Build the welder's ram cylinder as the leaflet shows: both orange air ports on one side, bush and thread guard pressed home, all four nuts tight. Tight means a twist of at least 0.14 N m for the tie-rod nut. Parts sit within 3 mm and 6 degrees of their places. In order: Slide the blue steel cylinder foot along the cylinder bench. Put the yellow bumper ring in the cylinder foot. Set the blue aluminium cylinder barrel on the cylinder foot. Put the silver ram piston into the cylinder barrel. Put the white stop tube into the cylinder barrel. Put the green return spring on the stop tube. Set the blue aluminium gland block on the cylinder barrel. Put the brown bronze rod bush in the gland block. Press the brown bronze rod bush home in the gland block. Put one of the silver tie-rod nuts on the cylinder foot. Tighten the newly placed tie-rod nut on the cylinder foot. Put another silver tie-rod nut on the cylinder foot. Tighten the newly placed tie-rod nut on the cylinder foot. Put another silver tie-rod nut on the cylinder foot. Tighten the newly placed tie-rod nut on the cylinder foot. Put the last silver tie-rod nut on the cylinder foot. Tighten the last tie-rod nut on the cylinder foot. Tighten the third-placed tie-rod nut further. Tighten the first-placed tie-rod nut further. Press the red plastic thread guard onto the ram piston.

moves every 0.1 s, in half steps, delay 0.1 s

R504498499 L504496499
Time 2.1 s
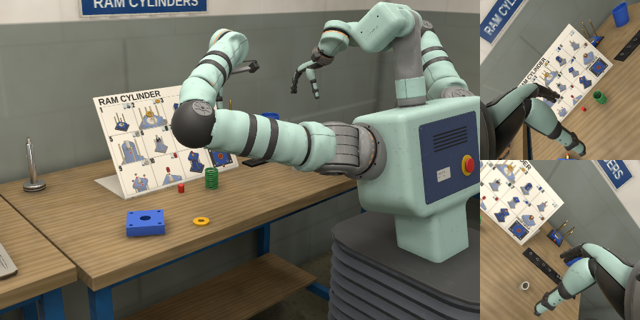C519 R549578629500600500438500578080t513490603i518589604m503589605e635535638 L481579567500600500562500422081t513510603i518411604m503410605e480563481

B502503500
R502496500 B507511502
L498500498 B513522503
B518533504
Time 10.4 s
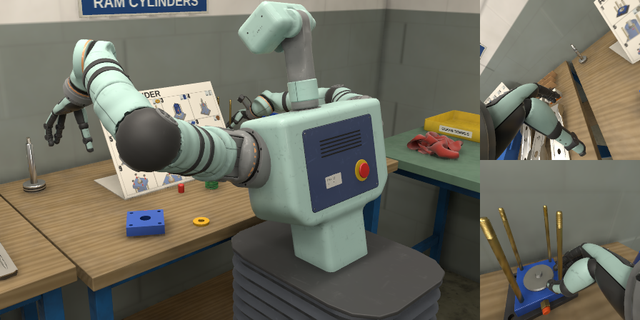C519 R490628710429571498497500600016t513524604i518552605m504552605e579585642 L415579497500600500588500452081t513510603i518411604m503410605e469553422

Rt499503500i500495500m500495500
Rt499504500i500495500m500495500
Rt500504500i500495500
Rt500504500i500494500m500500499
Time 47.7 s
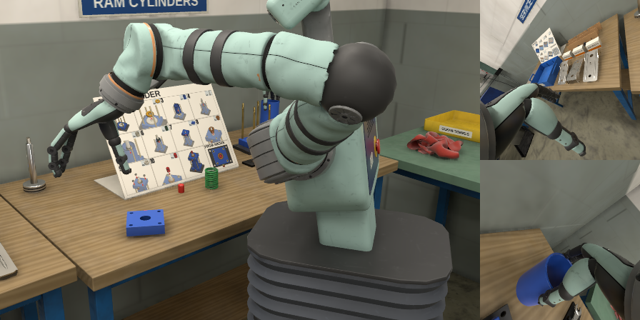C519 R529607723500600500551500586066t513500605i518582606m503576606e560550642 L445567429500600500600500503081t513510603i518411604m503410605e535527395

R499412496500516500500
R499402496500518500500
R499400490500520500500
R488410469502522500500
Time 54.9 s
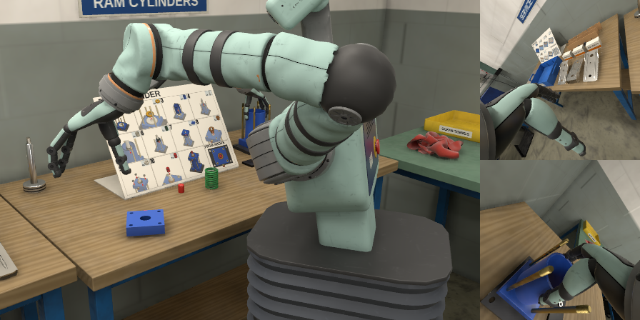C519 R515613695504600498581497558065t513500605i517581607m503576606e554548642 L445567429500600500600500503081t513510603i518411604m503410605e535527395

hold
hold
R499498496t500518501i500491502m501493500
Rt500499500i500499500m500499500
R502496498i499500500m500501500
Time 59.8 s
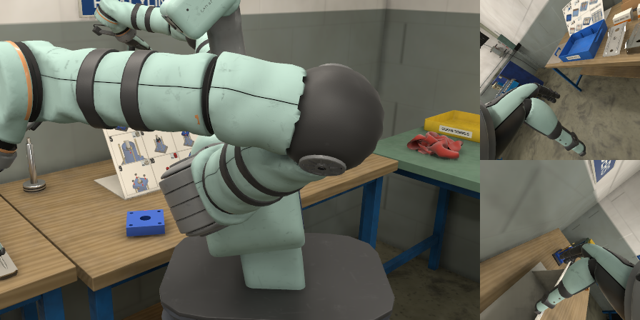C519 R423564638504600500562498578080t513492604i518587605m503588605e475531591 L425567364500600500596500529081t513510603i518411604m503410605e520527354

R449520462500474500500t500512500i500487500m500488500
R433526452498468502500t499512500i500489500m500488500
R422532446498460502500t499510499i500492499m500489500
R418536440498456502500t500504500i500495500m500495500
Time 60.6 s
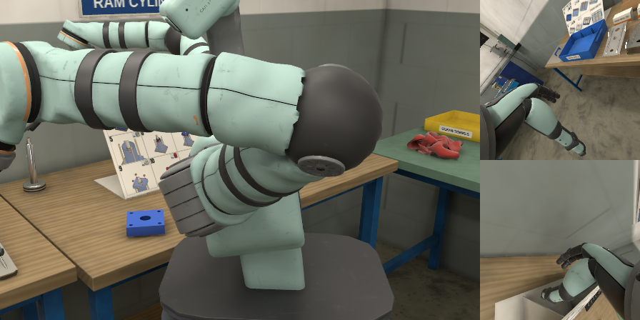C519 R389580615503600501509499600047t513510605i518569605m503571605e461536587 L425567364500600500596500529081t513510603i518411604m503410605e520527354

R413538439499454504500t500499500i500501500
R411536439499454504500
R411536439498454502500t500498500
R416536440498456502500
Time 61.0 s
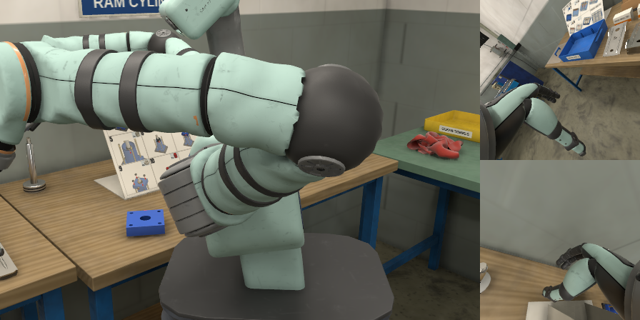C519 R369589601502600500474500597047t513510605i518569605m503570605e449542581 L425567364500600500596500529081t513510603i518411604m503410605e520527354

R424532445499462504500
R435526454499468504500
R453518468501476504500
R471512480501482504500
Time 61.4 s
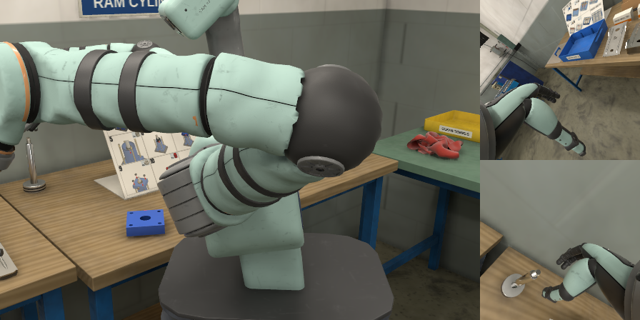C519 R354596591501600500452500588048t513510605i518570605m503570605e441547575 L425567364500600500596500529081t513510603i518411604m503410605e520527354

R487504490
hold
hold
hold
hold
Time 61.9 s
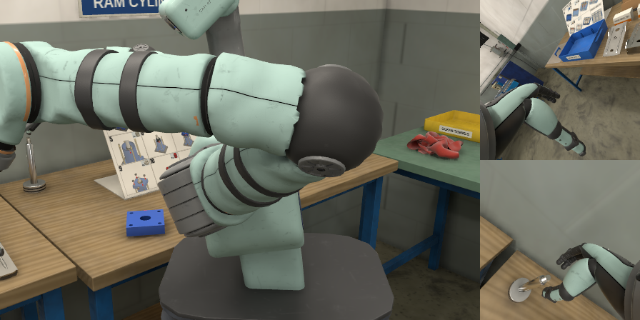C519 R352597590500600500449500586048t513510605i518570605m503570605e440548574 L425567364500600500596500529081t513510603i518411604m503410605e520527354

hold
R504498503
hold
hold
R502496500
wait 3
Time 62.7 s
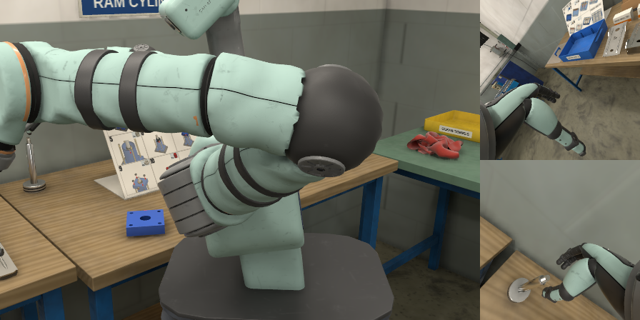C519 R352597590500600500449500586048t513510605i518570605m503570605e440548574 L425567364500600500596500529081t513510603i518411604m503410605e520527354

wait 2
R502520500
R502542500
R502552502
R502552502
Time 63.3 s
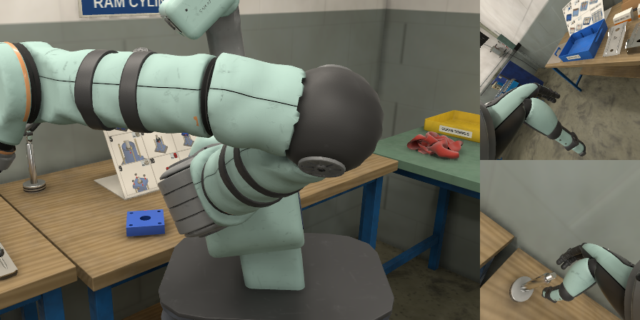C519 R352605590500600500449500586048t513510605i518570605m503570605e439552575 L425567364500600500596500529081t513510603i518411604m503410605e520527354

R504542499
R504526497
R502512498500498500500
R502502500
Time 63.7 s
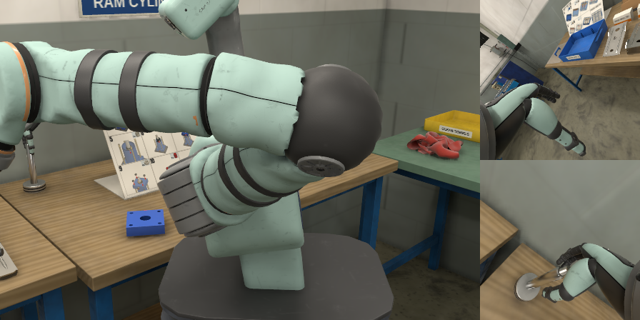C519 R352612590500600500448500586048t513510605i518570605m503570605e439555575 L425567364500600500596500529081t513510603i518411604m503410605e520527354

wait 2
Rt500503500i500497500m500497500
Rt500508500i500492500m500492500
Rt500512500i500488500m500488500
Rt500511500i500488500m500488500
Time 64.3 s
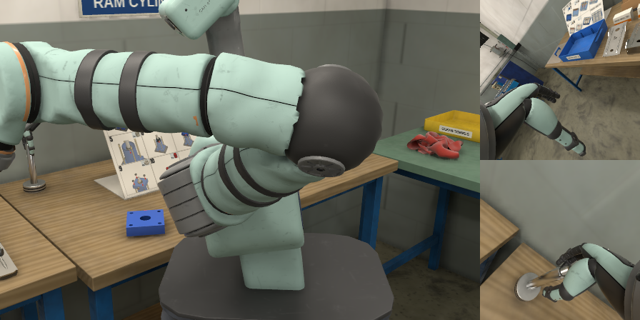C519 R352612590500600500448500585039t513514605i518565605m503565605e439555575 L425567364500600500596500529081t513510603i518411604m503410605e520527354

Rt500511500i500488500m500488500
Rt500503500i500498500m500499500
Rt501514496i500491497m501495498
Rt502524490i499484493m501493496
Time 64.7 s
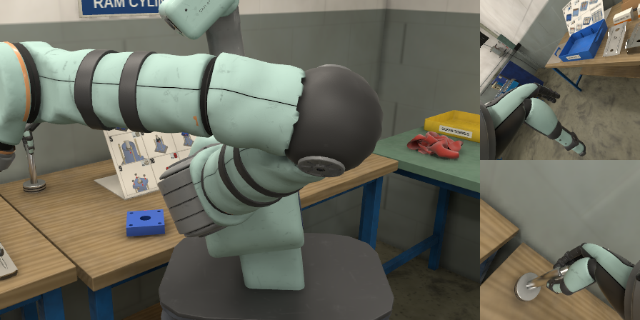C519 R352612590500600500448500585018t513524605i518555606m503555605e439555575 L425567364500600500596500529081t513510603i518411604m503410605e520527354

Rt503527488i499481493m501490496
Rt503524489i499482493
Rt503522491i499483494m500493498
Rt502520492i499484494m500494498
R502494500
R502490500
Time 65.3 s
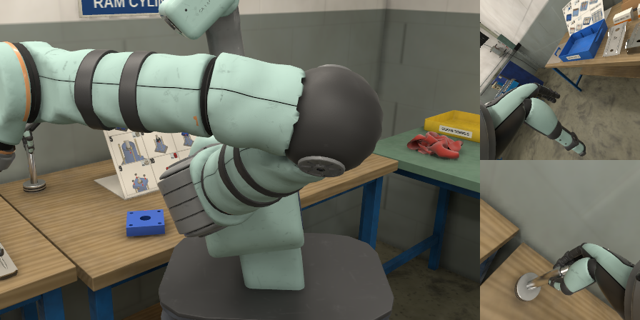C519 R352612590500600500448500585012t513528604i518553605m504552604e439555575 L425567364500600500596500529081t513510603i518411604m503410605e520527354

R504484499t503519492i499485494m500495498
R504476499t503521491i499484494m500494498
R504466499t504524489i499482493m500493497
R504456499t504526488i498480492
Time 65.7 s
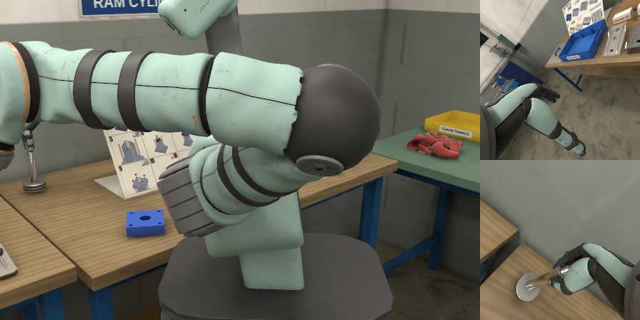C519 R352610590500600500448500585012t513528604i518553605m503551604e439554575 L425567364500600500596500529081t513510603i518411604m503410605e521527354

R504454497t504525488i498481492
R502458500t504526488i499479491m501491497
R502464500
R502474500t502524489m501492497
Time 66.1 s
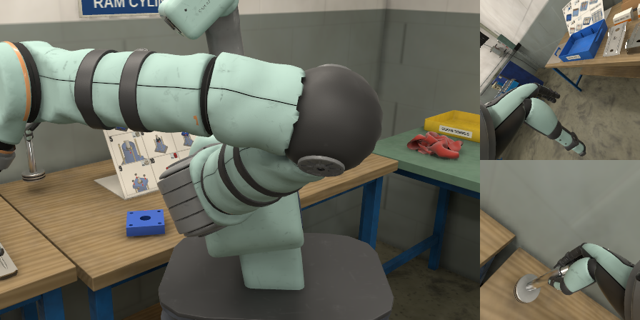C519 R352602590500600500448500585010t513529603i522553605m503550604e440550575 L425567364500600500596500529081t513510603i518411604m503410605e520527354

R504486499t503522491i493482493m500495498
Rt506518493i491485494
Rt507516494i492486494m500496498
Rt506513496i496485495m501497499
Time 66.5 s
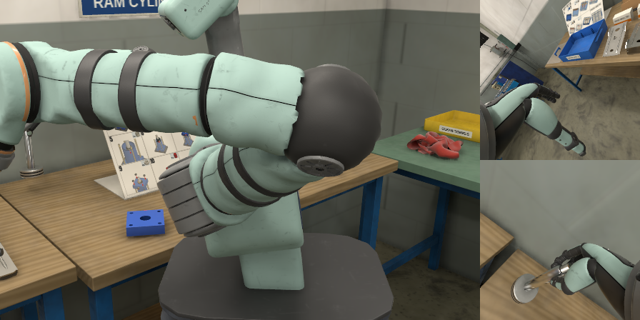C519 R352600590500600500448500585009t512530603i520555606m503549604e440550575 L425567364500600500596500529081t513510603i518411604m503410605e520527354

Rt503511496i498486495m501500500
R504494497t501511496i499487496m501501500
Rt501510496i499488496m500502500
Ri499486495m500501500
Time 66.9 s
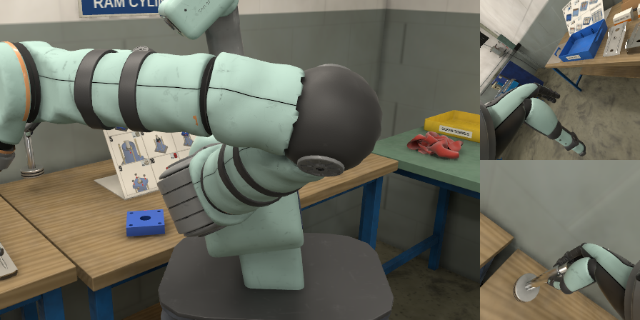C519 R352600590500600500448500585011t514528604i518555606m503549604e440550575 L425567364500600500596500529081t513510603i518411604m503410605e520527354

Rt501514496i499484495m500499500
Rt502519493i499482493m501497499
Rt502523491i499481492m501496498
R511486491t503522491
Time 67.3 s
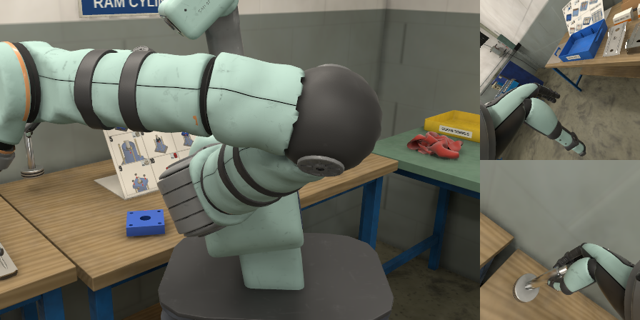C519 R352600590500600500448500585011t513527604i518553606m504549604e440550575 L425567364500600500596500529081t513510603i518411604m503410605e520527354

R521474477t503520492i499483493m500497499
R535462461t502519493i500484494m500498499
R548450449i500485494
R553442441t502517494
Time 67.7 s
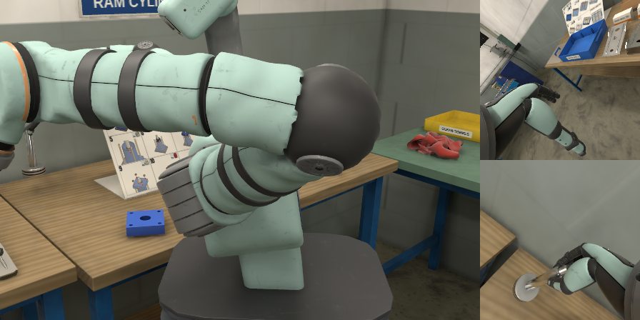C519 R357595584500600500448500585011t513527604i518553606m504549604e445543578 L425567364500600500596500529081t513510603i518411604m503410605e521527354

R554440438
R554440438t503516495i498486495m500499500
R554440438
R556442438t503516494
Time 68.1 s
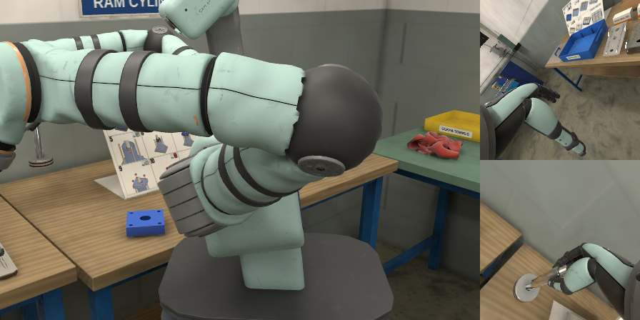C519 R369584571499600500448499585012t513527604i518553605m504549604e452535580 L425567364500600500596500529081t513510603i518411604m503410605e520527354

R556440438
R554440438t503514495i500487495
R554442438
R549448445t502515495i500486495
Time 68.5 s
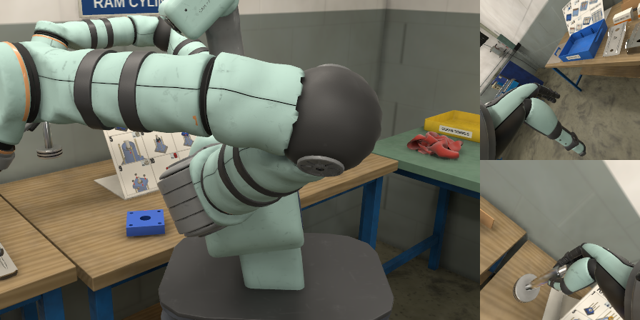C519 R381572558499600500448499585012t513527604i518553606m504549604e457527579 L425567364500600500596500529081t513510603i518411604m503410605e520527354

R539456457
R526470470t502517494i499485495m500498499
R512484486
hold
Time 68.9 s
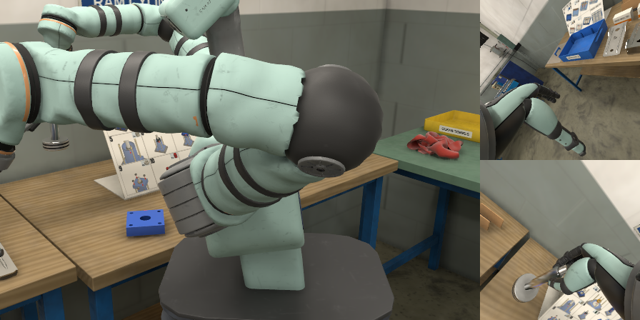C519 R388565549500600500448500585012t513527604i519553606m504549604e458523577 L425567364500600500596500529081t513510603i518411604m503410605e520527354

hold
Rt503515495i498486495
B498499495
B490498482
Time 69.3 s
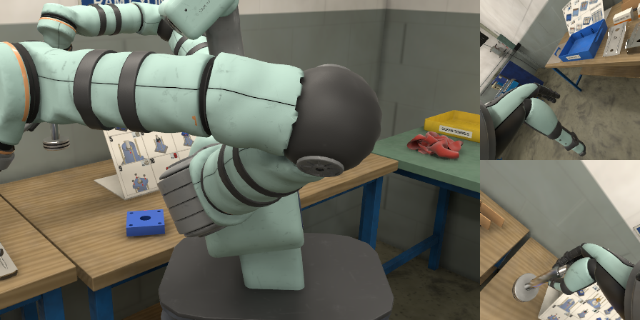C519 R388565550500600500448500585012t513527604i518553606m503549604e459523578 L425567364500600500596500529081t513510603i518411604m503410605e520527354

B480496465
B472494451
Rt502514495m500499500 B468493443
B468493442
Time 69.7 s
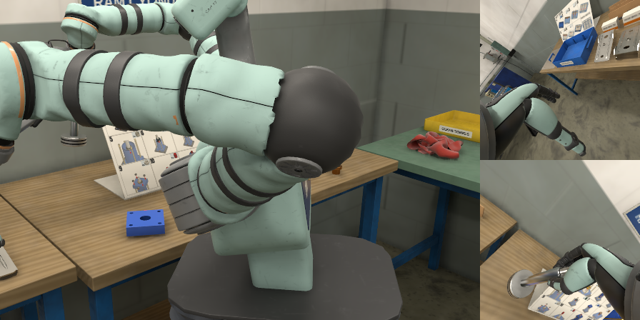C519 R408565565500600500459500591012t513527604i517553606m503549604e487523586 L423567376500600500599500517081t513510603i518411604m503410605e517527356

B471493448
B478495460
B487497477
B494497493
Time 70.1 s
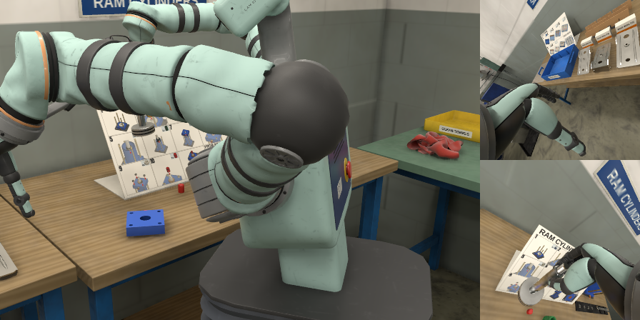C519 R436565581500600500472500596012t513527604i517553606m503549605e510523589 L423566392500600499600500503081t513510603i518411604m503410605e511527358

B494490500
B489480501
B483470501
B478462500
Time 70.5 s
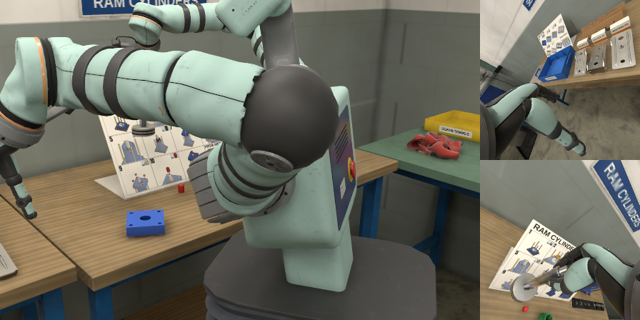C519 R439566584501600500472500596012t513527604i517553606m503549605e518523596 L426568395501600500600499502081t513510603i518411604m503410605e520527364

B474455500
B470449500
B469446501
B469446501
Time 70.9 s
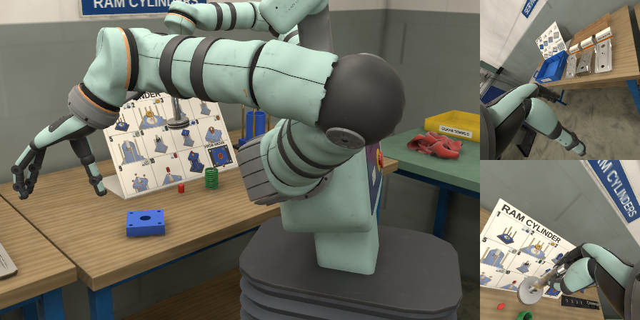C519 R459565601500600500472500596012t513527604i517553606m503549605e537523612 L446567412500600500600500502081t513510603i518411604m503410605e538527380

B469447500
B471450500
B474455500
B478463500
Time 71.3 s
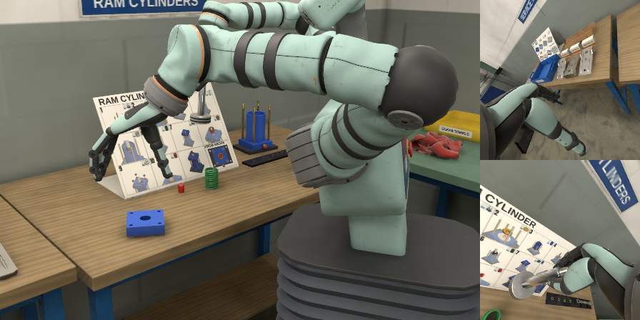C519 R479565619500600500472500596012t513526604i517553606m503549605e556523629 L466567430500600500600500503081t513510603i518411604m503410605e557527397

B483472500
B489482500
B496492500
hold
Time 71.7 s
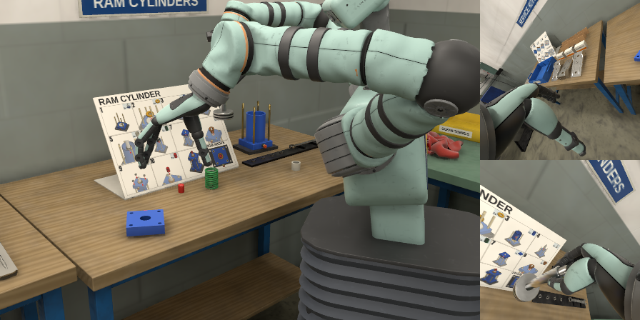C519 R489565627500600500472500596012t513526604i517553606m503549605e563523635 L476567439500600499600500503081t513510603i518411604m503410605e565527403

hold
hold
hold
hold
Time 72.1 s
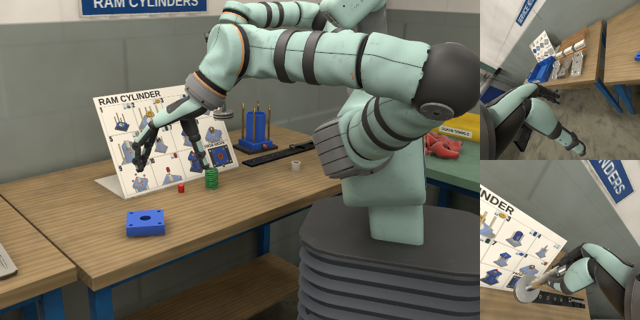C519 R487565627500600500472500596012t513526604i517553606m503549605e563523635 L475567438500600500600500503081t513510603i518411604m503410605e565527404

hold
hold
hold
R510494517500498500500
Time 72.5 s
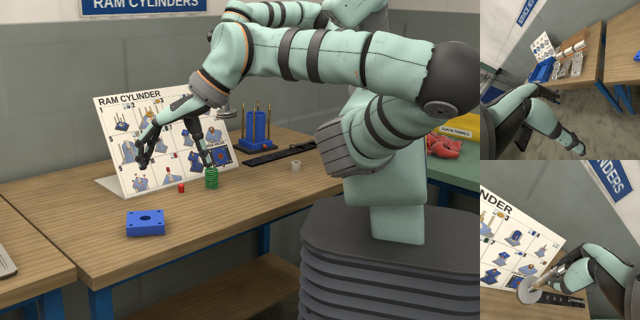C519 R488565627500600500472500596012t513526604i517553606m503549605e563523635 L475567438500600500600500503081t513510603i518411604m503410605e565527404

R524494541500494500500
R535494564502492502500
R541496581502490502500
R542496589502488500500
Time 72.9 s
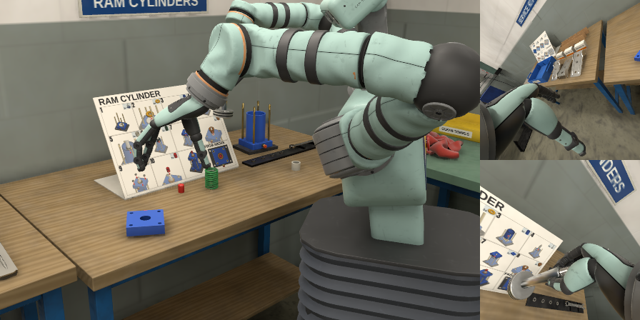C519 R493565637500600501467499595012t513526604i517553606m503549605e574527641 L475567438500600500600500503081t513510603i518411604m503410605e565527403

R542496589502488500500
R542496589502488502500
R542496589502486502500
R544494589504488499500
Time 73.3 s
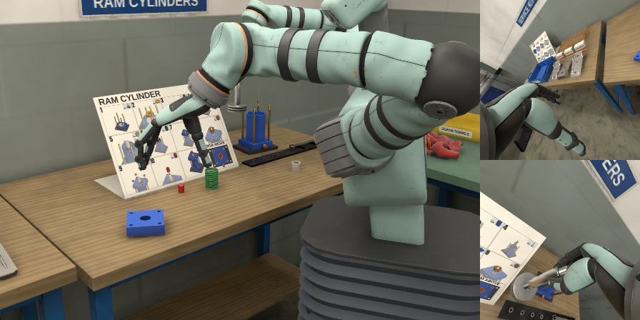C519 R502566658499600501458498591012t513526604i517553606m503549605e588534645 L475567438500600500600500503081t513510603i518411604m503410605e565527403

R544494591504488499500
R544496591502488502500
R544496587502488502500
R541496581504488501500
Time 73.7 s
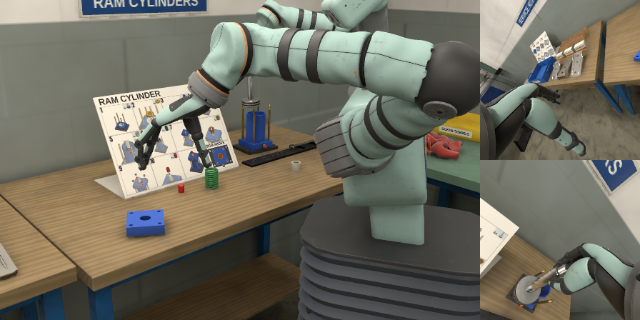C519 R511566679499600503450497586012t513527604i517553606m503549605e597539647 L475567438500600500600500503081t513510603i518411604m503410605e565527403

R536494572504490501500
R527494555502492500500
R519492536
R510492515
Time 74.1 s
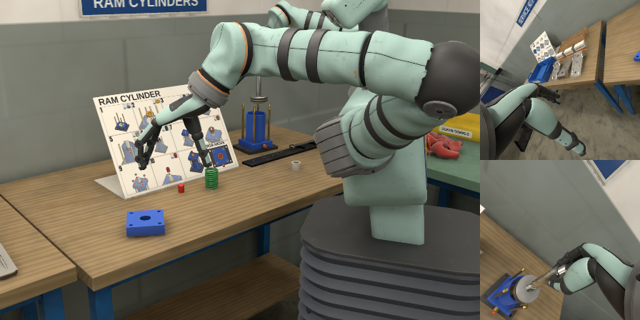C519 R518567694499600504444496582012t513527604i517553606m503549605e599540647 L475567438500600500600500503081t513510603i518411604m503410605e565527403

R504492499502498502500
R501492496
Rt501514496m500499499
R499494496
